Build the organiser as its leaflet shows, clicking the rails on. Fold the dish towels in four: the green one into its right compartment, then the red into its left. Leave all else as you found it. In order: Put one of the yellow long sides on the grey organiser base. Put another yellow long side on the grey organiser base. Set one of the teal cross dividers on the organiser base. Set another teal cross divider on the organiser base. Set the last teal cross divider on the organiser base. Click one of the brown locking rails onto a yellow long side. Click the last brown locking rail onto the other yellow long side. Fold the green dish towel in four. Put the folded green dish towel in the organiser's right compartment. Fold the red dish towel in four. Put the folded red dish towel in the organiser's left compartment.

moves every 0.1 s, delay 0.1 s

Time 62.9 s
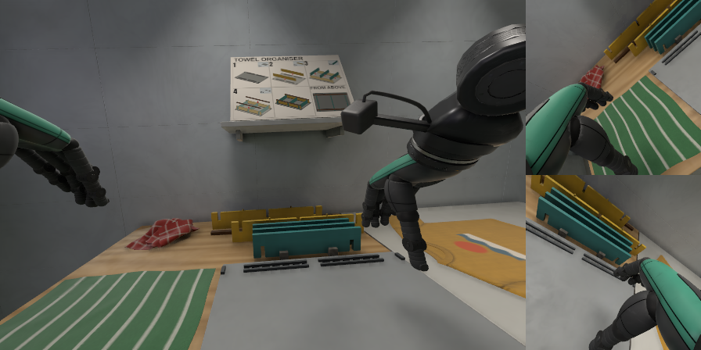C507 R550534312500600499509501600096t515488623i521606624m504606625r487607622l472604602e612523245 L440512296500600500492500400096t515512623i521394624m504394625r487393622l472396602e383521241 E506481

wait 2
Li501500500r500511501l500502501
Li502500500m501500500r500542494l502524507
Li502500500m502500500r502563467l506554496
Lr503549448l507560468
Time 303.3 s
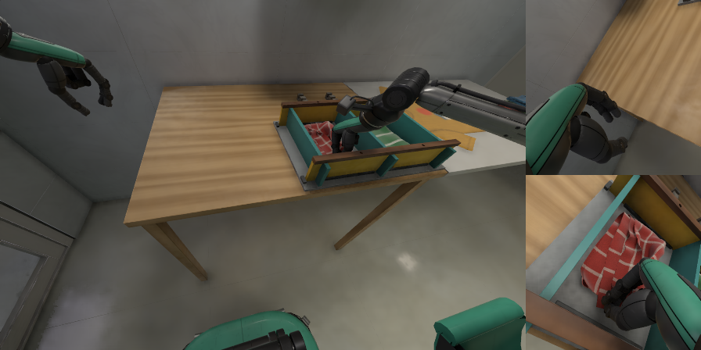C549 R563583340506596473479528594000t514539623i523546624m506549624r490542560l478540554e623527267 L412552343500600500463500407030t515476624i524430626m506431625r490460566l479461559e386514240 E486533

Rr500501497l500501498
Rt502511497
Ri499498499r500501498l501501498
Rm499496498r499501498
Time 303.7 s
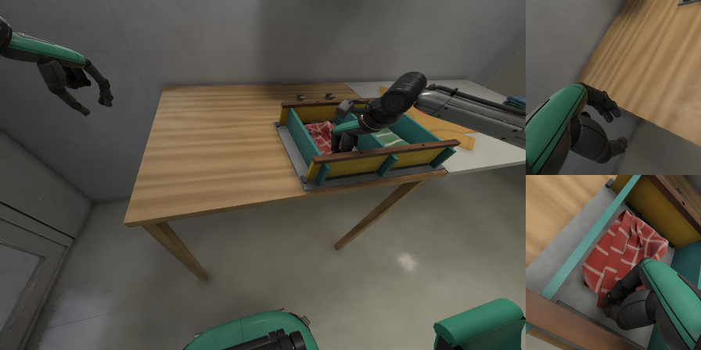C549 R563584340506596473479528594000t514539624i522545624m506546624r490543557l478541552e623528267 L412552343500600500463500407030t515476624i524430626m506431625r490460566l479461559e386514240 E486533

R500500500l500500499
R500501500l500500499
hold
R499502499
R495502499
R491501498
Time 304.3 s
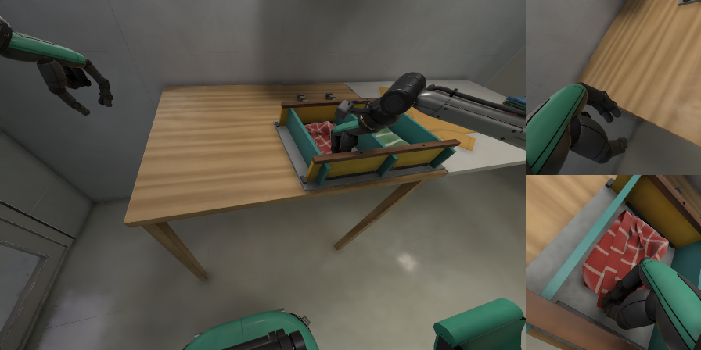C549 R563584340506596473479528594000t514539624i522545624m506546624r489543556l478542551e623528267 L412552343500600500463500407030t515476624i524430626m506431625r490460566l479461559e386514240 E486533

R488500497
R487501497
R487501498
R487501498
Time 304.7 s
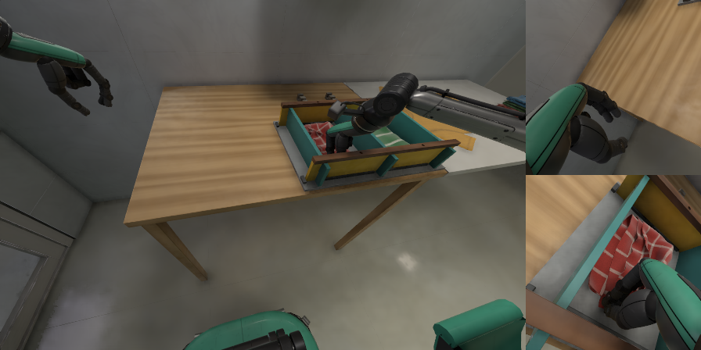C549 R559585339507596473479528594000t514539624i522545624m506546624r489543556l478542551e622528269 L412552343500600500463500407030t515476624i524430626m506431625r490460566l479461559e386514240 E486533

R487501497
R488501497i500498499
R492501498
hold
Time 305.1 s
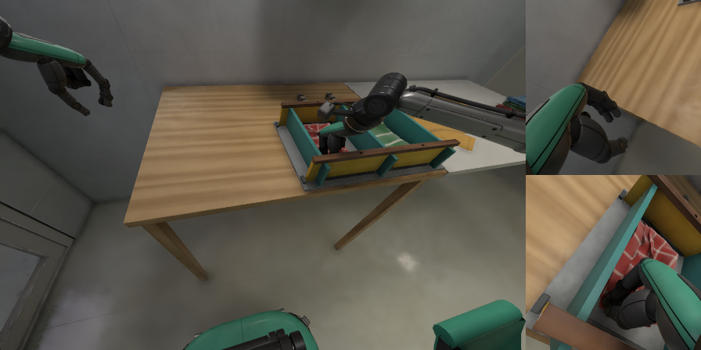C549 R554585339507596473479528594000t514538624i522544623m506545624r489543556l478542551e620528272 L412552343500600500463500407030t515476624i524430626m506431625r490460566l479461559e386514240 E486533

hold
hold
R500495500
R500490501
R500483502
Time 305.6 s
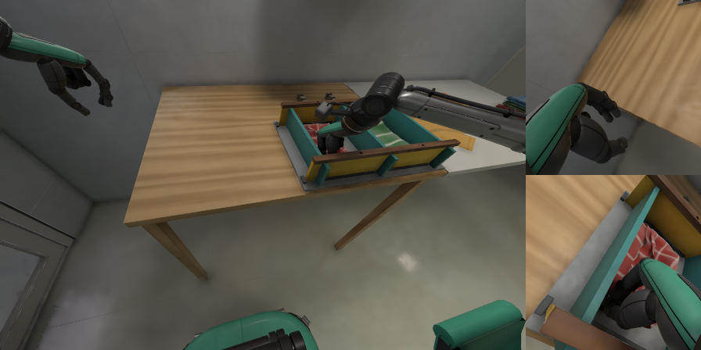C549 R553584338507596473479528594000t514539624i523544623m506546624r489543556l478542551e620527272 L412552343500600500463500407030t515476624i524430626m506431625r490460566l479461559e386514240 E486533

R501478503t502508498i499500500m500498499
R503475504t502511497i499499500m500496498
R506474506501500500500m500496498
R511472510505500501500t502507498i500501500m500500499r500499502l500499501
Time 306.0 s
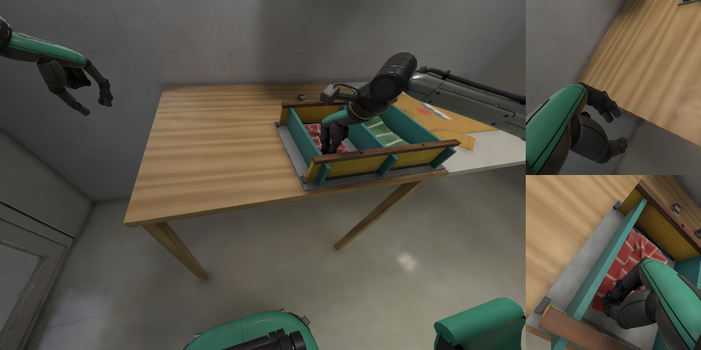C549 R554576340506596473479528594000t514539624i523546624m506546625r489543556l478542551e620526273 L412552343500600500463500407030t515476624i524430626m506431625r490460566l479461559e386514240 E486533

R517469513509500502500t501503500i501504501m500504500r500499503l501498506
R521468515510500503500t501494500i502511501m500512500r500498508l501498505
R522469516510500503500t500498500i501506500m500506500
R522471516510500503500t500493500i500509500m500509501l500500502
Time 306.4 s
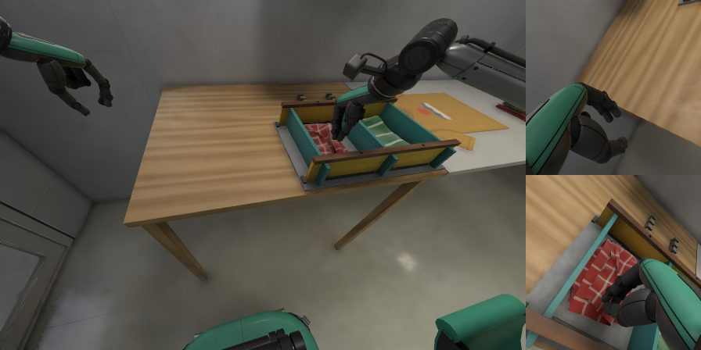C549 R560564345504599483478517596000t515540624i524552626m506552625r490542560l479539555e622525269 L412552343500600500463500407030t515476624i524430626m506431625r490460566l479461559e386514240 E486533

R521471516510500502500t500498500i499503500m500503500r500499503l500500502
R517476513508500502500t500493500i499507500m500507500r500500502
R512483509506500502500t500489500i500510500m500510500r500500501l501500502
R507491505504500501500
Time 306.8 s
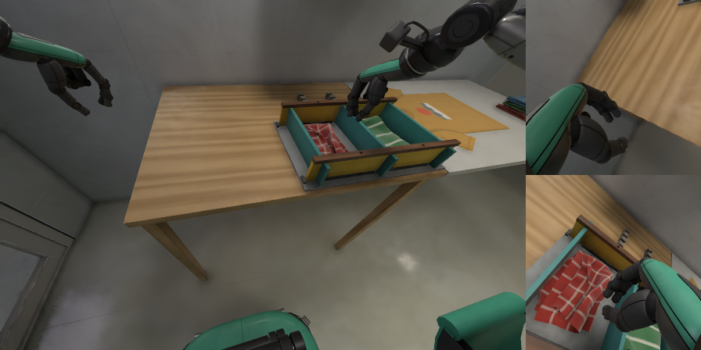C549 R568553352500600496478504597011t515534624i524560625m506560625r490540566l478539558e624525265 L412552343500600500463500407030t515476624i524430626m506431625r490460566l479461559e386514240 E486533

Ri500506500
Rl500500501
hold
hold
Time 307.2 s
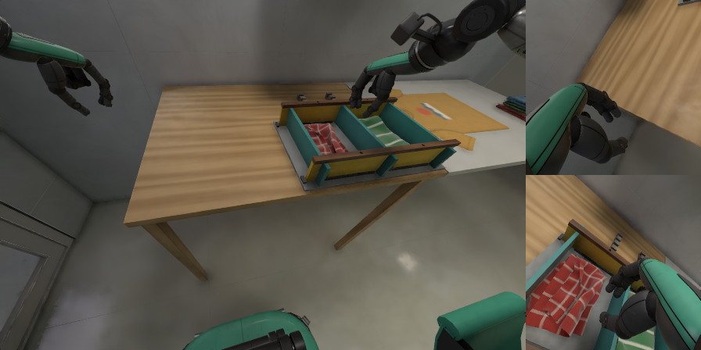C549 R570550354499600500478500597030t515524624i524569625m506569625r490541566l478539560e625525264 L412552343500600500463500407030t515476624i524430626m506431625r490460566l479461559e386514240 E486533

hold
R504493496t500498500i500502500m500502500
R508485491t500497500i500503500m500503500
R514476485t500494500i500506500m500506500
R517471481t500497500i500502500m500503500
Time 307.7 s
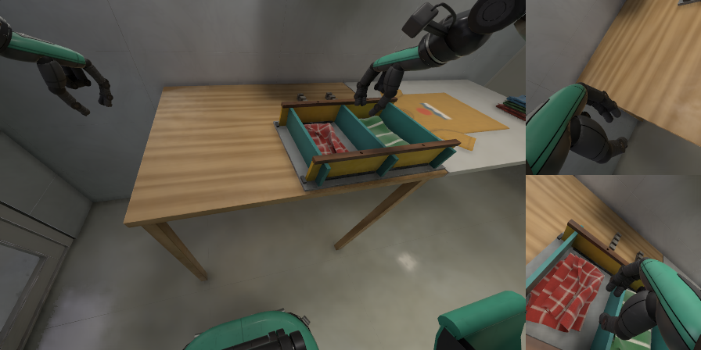C549 R572546351499600500477500597034t515522624i524572625m506571626r490541566l478539560e625525263 L412552343500600500463500407030t515476624i524430626m506431625r490460566l479461559e386514240 E486533

R519468479t500493500i500506500m500506500
R519469480t500498501i500502500m500502500
R516474484499500499500t500493500i500507500m500507500
R511481488t500495500
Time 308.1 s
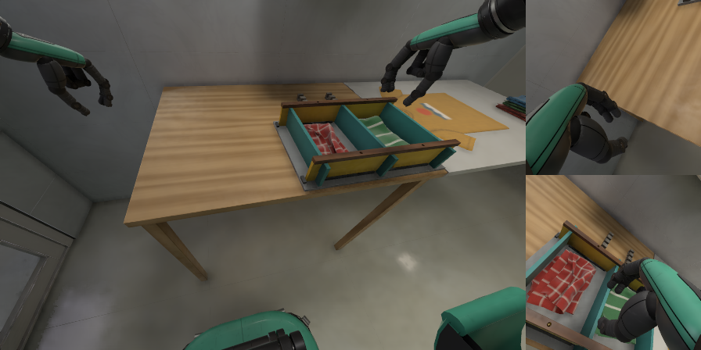C549 R580534343499600500478500597045t515517624i524577625m506577626r490541566l478539560e627524257 L412552343500600500463500407030t515476624i524430626m506431625r490460566l479461559e386514240 E486533

R506490493
hold
hold
hold
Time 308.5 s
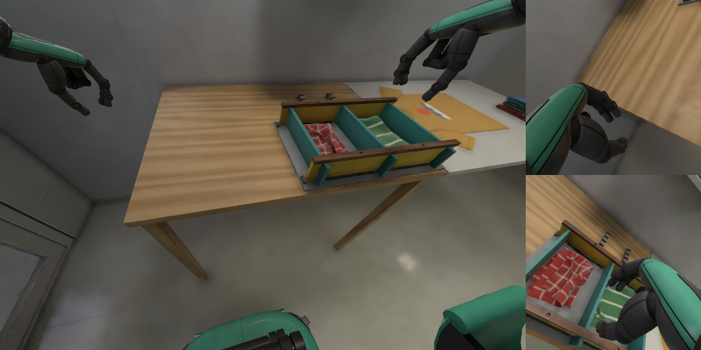C549 R582530341500600499478501597055t515512624i524582625m506582626r490541566l478539560e628524256 L412552343500600500463500407030t515476624i524430626m506431625r490460566l479461559e386514240 E486533

hold
hold
hold
hold
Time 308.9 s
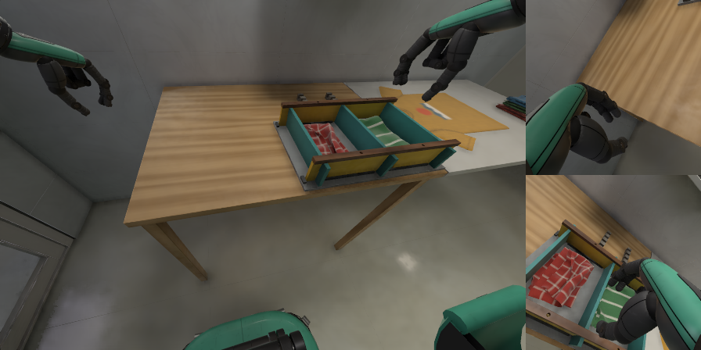C549 R582530341500600499478501597055t515512624i524582625m506582626r490541566l478539560e628524256 L412552343500600500463500407030t515476624i524430626m506431625r490460566l479461559e386514240 E486533

hold
R500499500
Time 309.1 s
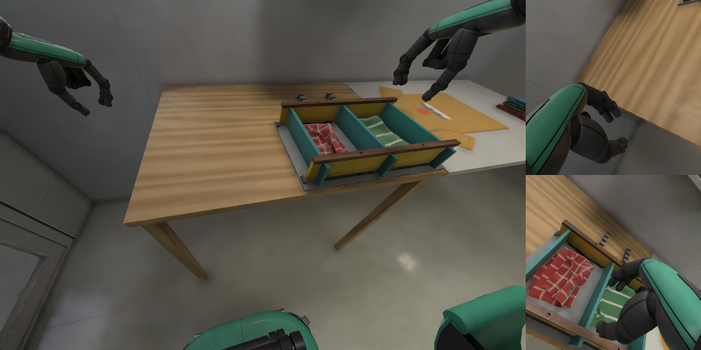C549 R582530341500600499478501597055t515512624i524582625m506582626r490541566l478539560e628524256 L412552343500600500463500407030t515476624i524430626m506431625r490460566l479461559e386514240 E486533

done
